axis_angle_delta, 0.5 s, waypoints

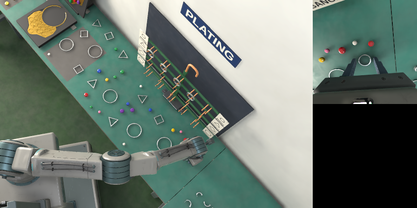R -18 -673 17, 0 0 -100, -94 -34 0, 52. Base. Camera -181 -359 1485, 28 -15 -95, -21 -97 9

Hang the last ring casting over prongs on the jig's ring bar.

position: 0.1 0.0 -0.5; rotation: -0.84 0.11 0.53 0.1; gripper: 2.7
base: 0.0 0.0 0.0
